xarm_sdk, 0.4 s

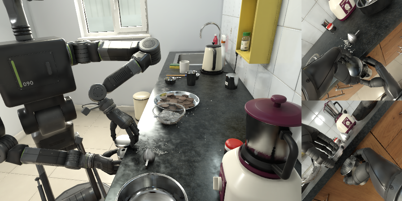R 364 220 854, 3 100 -9, 100 -3 0, 68, tips 15 6 124, 21 88 125, 4 89 125, -12 89 121, -28 89 109. L 364 216 930, -1 -1 -100, -84 -54 1, 72, tips 14 -2 124, 22 -89 125, 4 -89 125, -13 -82 121, -28 -84 109. Camera 980 -40 1410, -76 50 -42, 57 82 -6
right.set_servo_cartesian([363.7, 220.1, 854.1, 178.7, -85.0, 89.4])
right.set_gripper_position(601)
right.move_thumb(15.4, 5.5, 124.2)
right.move_index(20.7, 87.9, 125.4)
right.move_middle(4.2, 88.9, 124.9)
right.move_ring(-12.4, 89.3, 121.4)
right.move_little(-27.9, 89.4, 109.2)
left.set_servo_cartesian([364.1, 216.0, 930.4, 179.5, -0.2, -57.7])
left.set_gripper_position(634)
left.move_thumb(14.4, -2.2, 124.4)
left.move_index(21.6, -88.6, 125.4)
left.move_middle(4.2, -89.1, 125.4)
left.move_ring(-12.7, -82.0, 121.5)
left.move_little(-27.9, -83.7, 108.9)

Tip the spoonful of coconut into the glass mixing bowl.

right.set_servo_cartesian([363.6, 220.3, 854.2, 178.7, -84.9, 89.3])
right.set_gripper_position(469)
right.move_thumb(15.7, 27.6, 122.2)
right.move_index(20.4, 76.5, 125.4)
right.move_middle(4.3, 83.0, 124.2)
right.move_ring(-12.1, 85.3, 121.4)
right.move_little(-27.9, 89.6, 109.5)
left.set_servo_cartesian([403.1, 259.0, 933.6, 179.8, 0.3, -57.6])
left.set_gripper_position(505)
left.move_thumb(16.1, -33.5, 122.2)
left.move_index(20.7, -70.7, 124.3)
left.move_middle(3.8, -80.3, 124.7)
left.move_ring(-12.6, -78.5, 120.8)
